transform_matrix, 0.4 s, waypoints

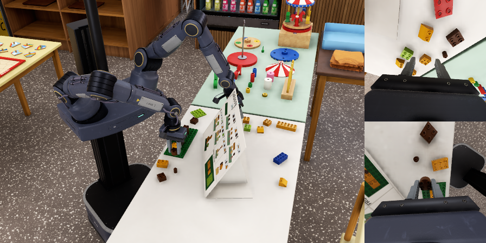R 432 69 75, 1 -1 -100, -85 -52 0, 30. L 402 494 66, 11 30 -95, -93 36 1, 51. Base. Camera 1469 -619 1118, -66 47 -58, 61 79 -5
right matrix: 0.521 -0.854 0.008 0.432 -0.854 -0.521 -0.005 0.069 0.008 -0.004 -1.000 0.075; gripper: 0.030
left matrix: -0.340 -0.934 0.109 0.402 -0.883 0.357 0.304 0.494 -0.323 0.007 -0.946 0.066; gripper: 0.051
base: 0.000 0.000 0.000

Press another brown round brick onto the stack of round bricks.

right matrix: 0.528 -0.849 -0.002 0.342 -0.849 -0.528 -0.004 0.181 0.002 0.003 -1.000 0.090; gripper: 0.021
left matrix: -0.670 -0.694 0.264 0.504 -0.644 0.720 0.258 0.583 -0.369 0.002 -0.929 0.060
